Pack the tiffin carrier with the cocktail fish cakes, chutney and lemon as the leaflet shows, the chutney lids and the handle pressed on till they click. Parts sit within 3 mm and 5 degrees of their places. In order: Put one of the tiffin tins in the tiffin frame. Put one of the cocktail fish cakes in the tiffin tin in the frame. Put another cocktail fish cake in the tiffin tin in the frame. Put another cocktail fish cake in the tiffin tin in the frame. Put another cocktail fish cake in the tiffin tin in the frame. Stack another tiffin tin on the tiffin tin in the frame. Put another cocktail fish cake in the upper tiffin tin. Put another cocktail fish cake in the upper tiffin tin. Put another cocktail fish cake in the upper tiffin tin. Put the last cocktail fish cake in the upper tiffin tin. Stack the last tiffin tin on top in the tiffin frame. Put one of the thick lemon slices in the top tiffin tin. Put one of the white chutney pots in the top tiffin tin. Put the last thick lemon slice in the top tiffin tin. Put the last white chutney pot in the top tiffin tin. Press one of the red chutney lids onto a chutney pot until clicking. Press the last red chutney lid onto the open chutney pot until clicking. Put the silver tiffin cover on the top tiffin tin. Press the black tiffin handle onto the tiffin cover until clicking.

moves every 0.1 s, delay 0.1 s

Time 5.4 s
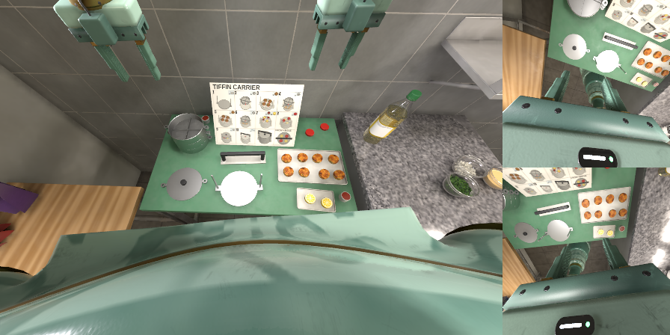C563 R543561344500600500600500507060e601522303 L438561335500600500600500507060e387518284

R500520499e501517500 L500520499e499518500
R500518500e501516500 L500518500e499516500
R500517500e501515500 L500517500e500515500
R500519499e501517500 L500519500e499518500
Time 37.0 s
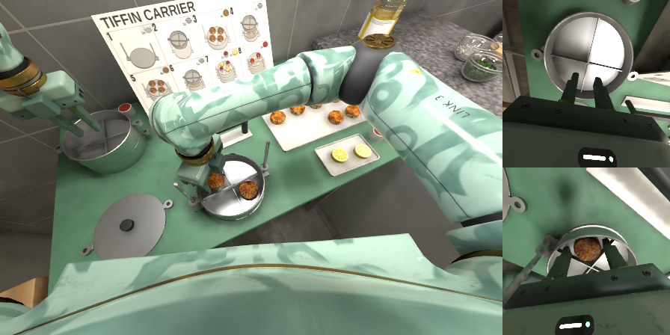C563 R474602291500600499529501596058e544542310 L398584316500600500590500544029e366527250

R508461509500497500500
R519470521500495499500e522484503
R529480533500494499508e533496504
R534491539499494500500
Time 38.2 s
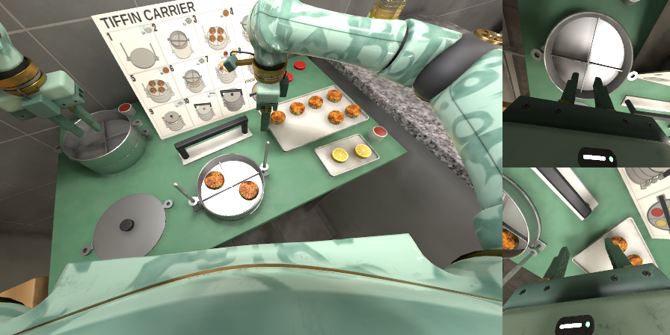C563 R509592332500600499506501600066e577541310 L398584316500600501590499544029e366527250

R530520535501494500500e509522495
R523521527501495500500
R515520517501496500500
R507511508
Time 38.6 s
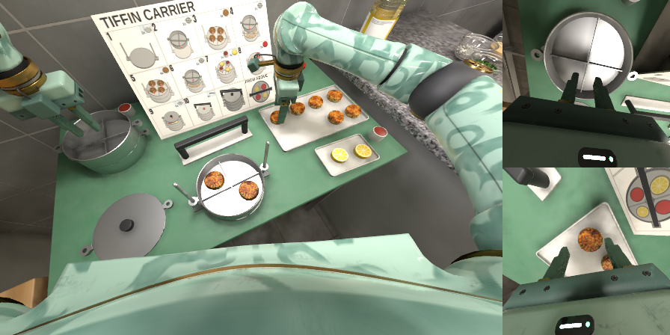C563 R522602348500600499496501600066e582549307 L398584316500600500590500544029e366527250

hold
hold
R499500499
hold
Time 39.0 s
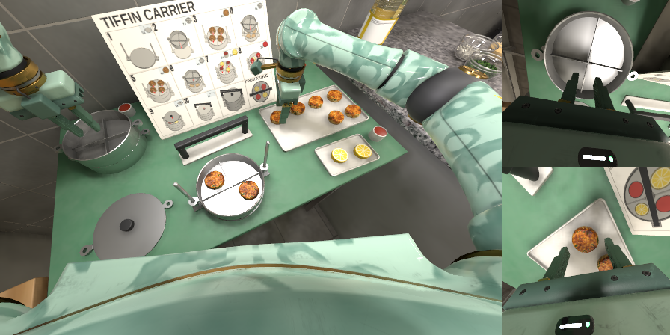C563 R523604349500600499495501600066e582552307 L398584316500600501590499544029e366527250

hold
hold
R499500499
hold
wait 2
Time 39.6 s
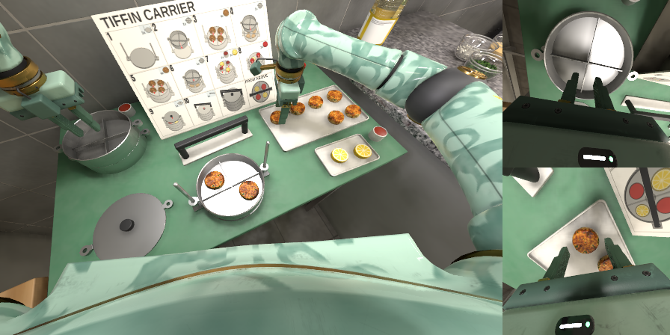C563 R523604349500600499495501600066e582552307 L398584316500600500590499544029e366527250

R500505499
R500511499500500500497
R500512500
R500509500500500500497
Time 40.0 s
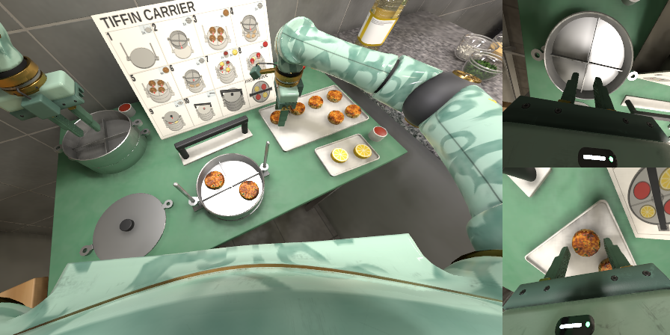C563 R523607349500600499495501600063e582553307 L398584316500600500590500544029e366527250

R500505499
R500501500500500500497
hold
R500499500500500500497
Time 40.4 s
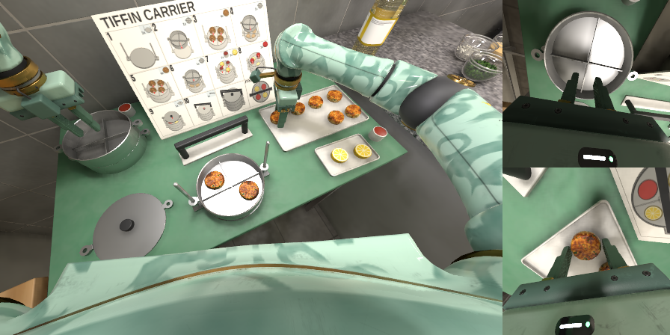C563 R523609349500600499495501600058e581555306 L398584316500600500590499544029e366527250

hold
R500499499500500500497
hold
R500499499500500500497
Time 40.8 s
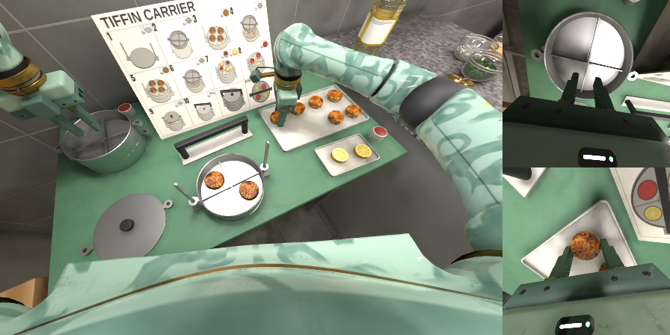C563 R523609349500600499495501600052e581555306 L398584316500600500590499544029e366527250

hold
hold
R501499500501500500497
hold
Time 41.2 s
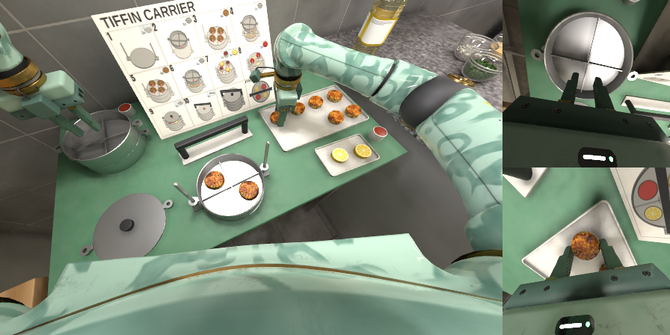C563 R523609349500600499495501600049e581555306 L398584316500600500590499544029e366527250

R501500500500500500500
R501500499500500500497
hold
hold
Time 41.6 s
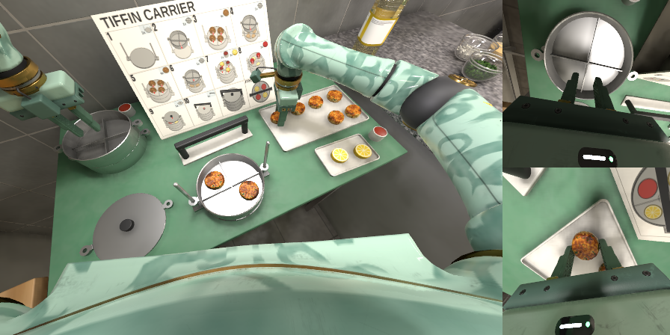C563 R523609349500600500495500600047e582555306 L398584316500600500590499544029e366527250

R499488497500497500500
R497477494500493500497
R492474487500488500500
R487477480499484500500
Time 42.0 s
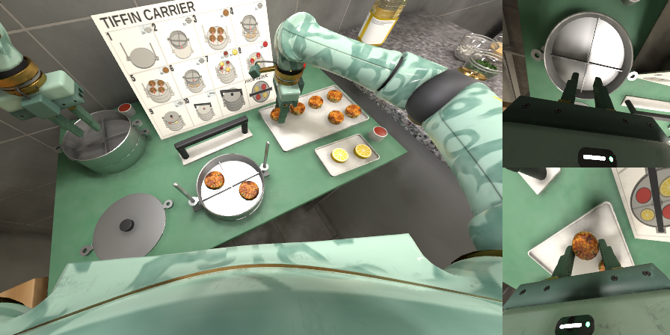C563 R522603347500600500487500599045e582552307 L398584316500600500590499544029e366527250

R484481476499482499500
R483483474500482500500
R482484473500483500500
R482486473500482500500
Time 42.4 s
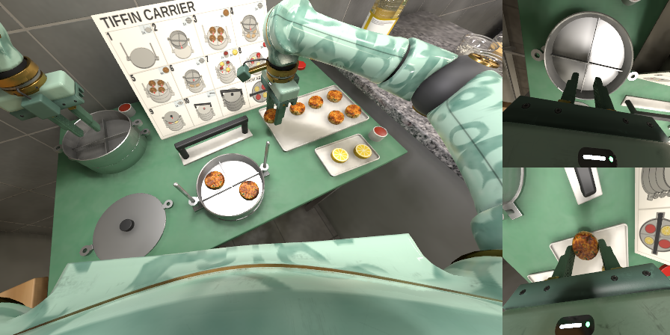C563 R515594336500600500461500592045e581547308 L398584316500600500590500544029e366527250

R481488472499482500500
R482489472499483500500
R482490471499483500500
R481491471499482500500
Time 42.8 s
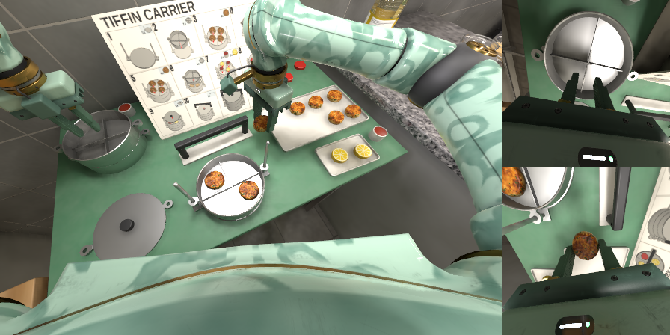C563 R507589324500600499438501578045e577544309 L398584316500600500590500544029e366527250

R481493471500482500500e484501503
R481495471500482500500
R480498471499483500500
R481501472500483500500
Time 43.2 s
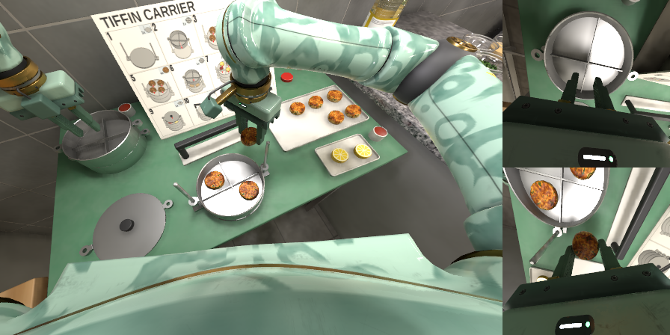C563 R498586311501600499419501558045e570543311 L398584316500600500590500544029e366527250

R483508473500483501500
R485515476499483501500
R490517485499486500500
R495515493500490500500
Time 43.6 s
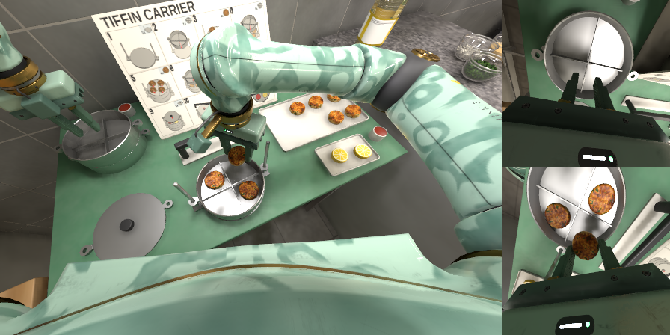C563 R491591301500600499406501535045e562547311 L398584316500600500590500544029e366527250

R498509497
hold
hold
hold
R501509500e501512497
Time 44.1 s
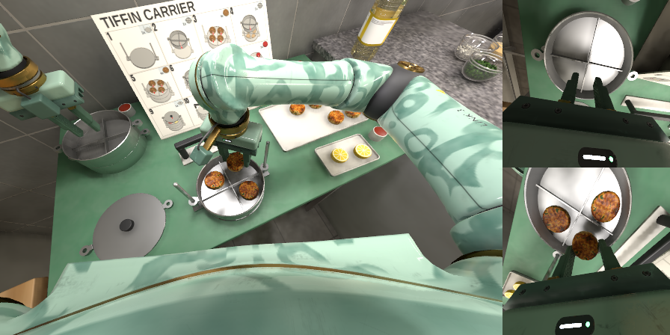C563 R490595300500600499404501530045e561552310 L398584316500600500590499544029e366527250

R501519500
R501524500
R501523500501499500500
R500517500
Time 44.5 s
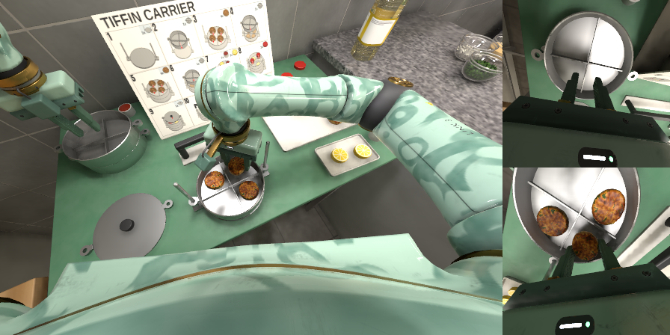C563 R490600300500600499405501530045e561559308 L398584316500600500590499544029e366527250

R500509499500500500513
R500503499
hold
hold
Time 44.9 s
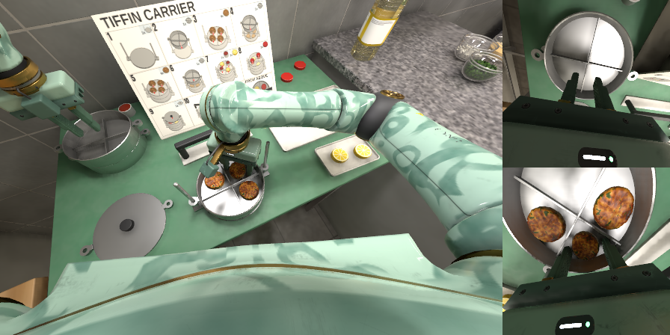C563 R490607300501600499404501529058e561563307 L398584316500600500590499544029e366527250

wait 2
R500486499
R501472500
R501464502e499472508
R502463507e500472507
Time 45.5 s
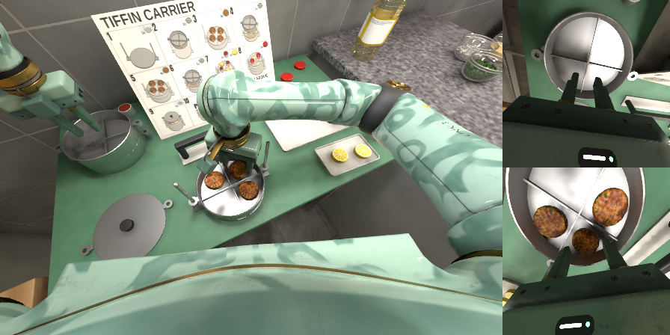C563 R490601300500600500404500529058e561557309 L398584316500600500590499544029e366527250

R506469521e506477505
R511478536500500500508e511485502
R515487543e514495500
R519494544e514502499
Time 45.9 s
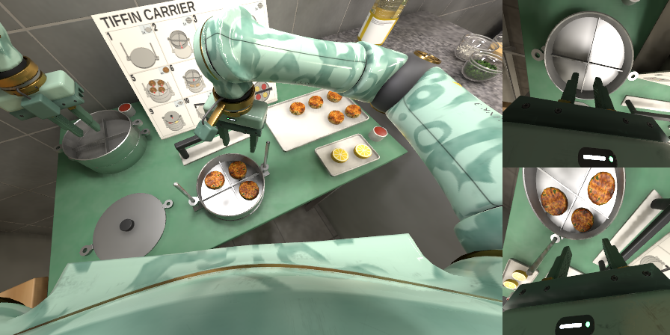C563 R493587309500600499404500529066e564548311 L398584316500600501590499544029e366527250

R522500544e514506498
R525503543e513508497
R528506541
R531509538
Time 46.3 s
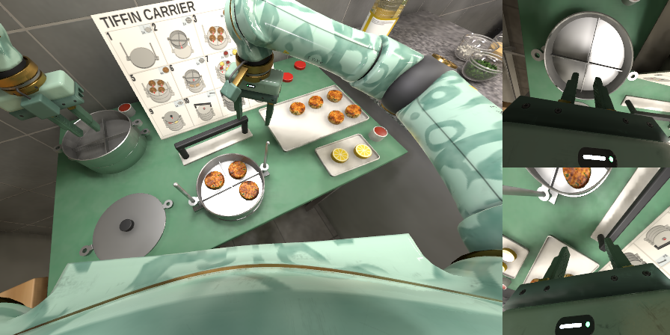C563 R502586329500600499404500529066e570549310 L398584316500600501590499544029e366527250

R534510535
R536512533
R538514530
R540516527
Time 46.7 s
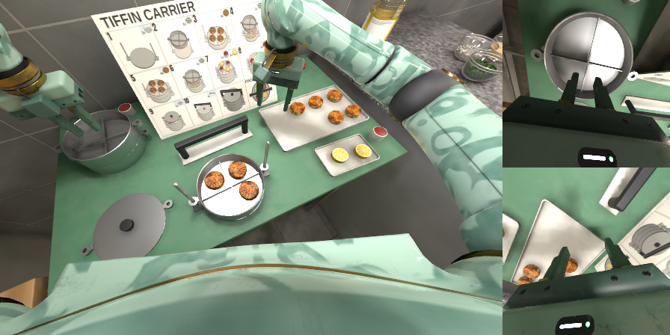C563 R517591345500600499404500529066e576554308 L398584316500600501590499544029e366527250

R540518523e512517491
R537519520
R529520514
R519518508
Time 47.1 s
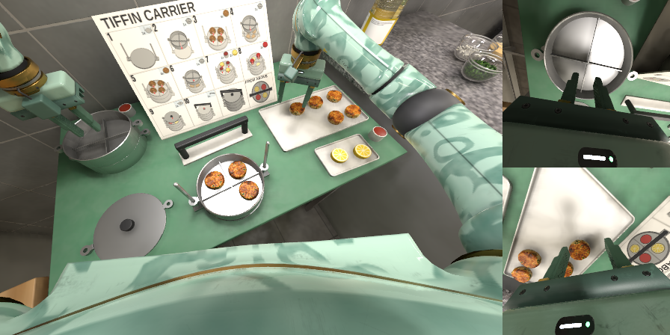C563 R534599356500600499404500529066e581561304 L398584316500600501590499544029e366527251

R509511503
hold
R500500499
hold
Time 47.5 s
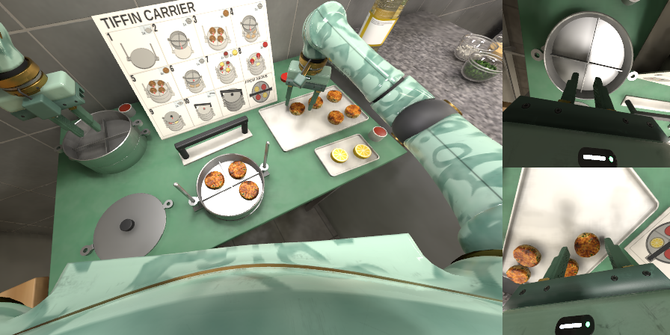C563 R539604358500600499404500529066e583564303 L398584316500600500590499544029e366527251

R500501500
R500505500
R500510500500500500497
R500511500
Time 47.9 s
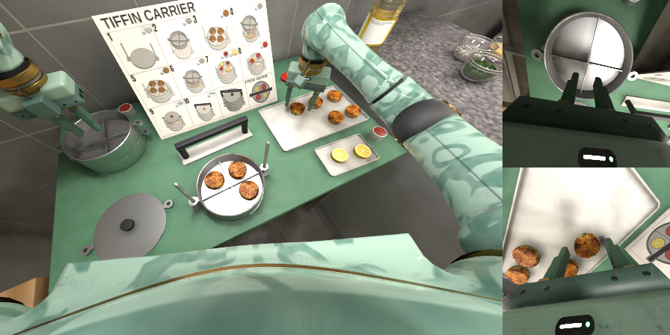C563 R539605358500600499404500529066e583564303 L398584316500600500590499544029e366527251

R500510499500500500497
R500506499
R500501500500500500497
hold
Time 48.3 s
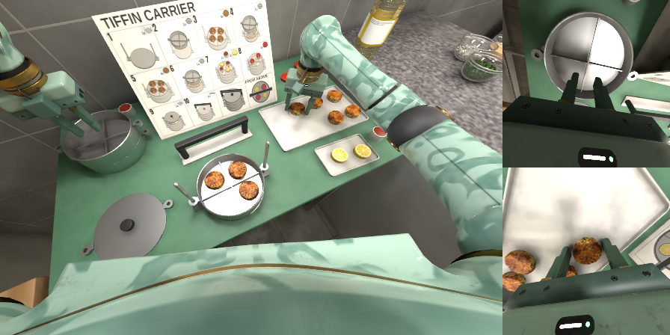C563 R539609358500600499404500529060e582567302 L398584316500600500590499544029e366527251

R501499499501500500497
hold
R500500500500500500497
hold
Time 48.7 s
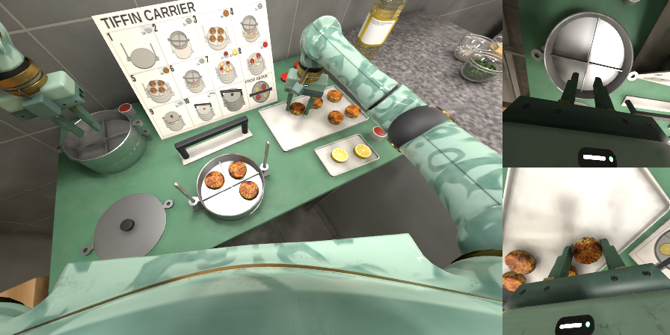C563 R539609358500600500404500529054e582567301 L398584316500600500590499544029e366527251

R500500500500500500497
hold
hold
R500485499500500500497
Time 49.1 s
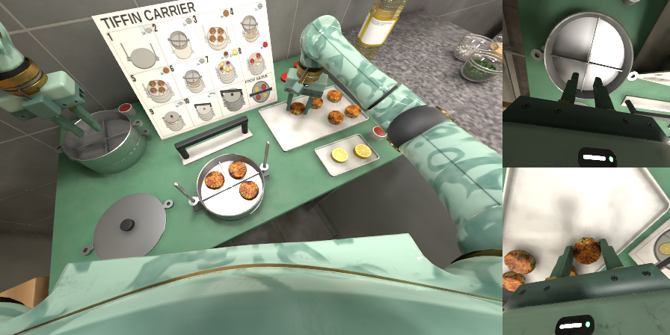C563 R539609358500600499404500529050e582567302 L398584316500600500590499544029e366527251

R497470497
R485465489
R473469479
R466476473499500500497
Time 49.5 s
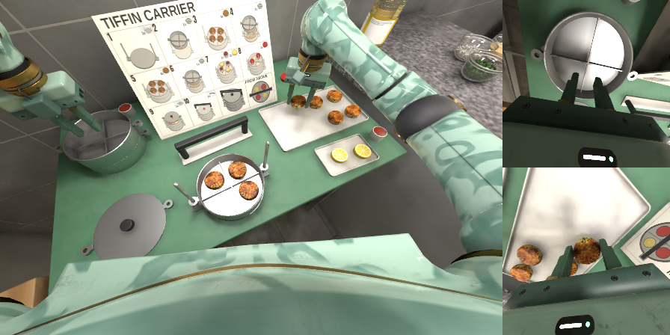C563 R536599356500600500404500529048e583561304 L398584316500600500590500544029e366527251

R464482469
R463487466
R463490463
R464493461e486494505
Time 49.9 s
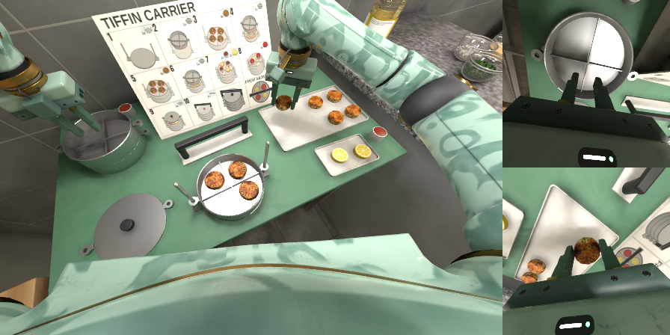C563 R521591343500600500404500529046e580554307 L398584316500600500590500544029e366527251

R466495460499500500497e484495505
R468496459e483494505
R469497458
R471498456
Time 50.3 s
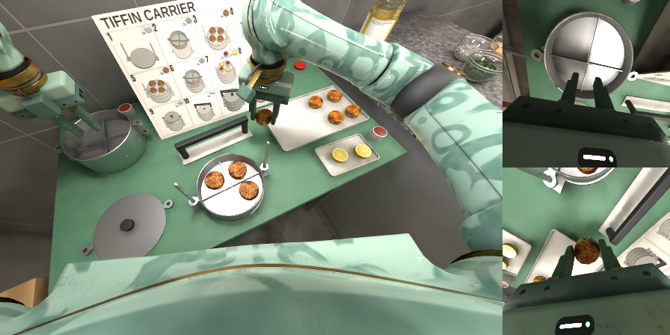C563 R506588326501600500404501529045e574551309 L398584316500600500590500544029e366527251

R473499455
R475501453
R477502453e476498502
R480503452e475500501
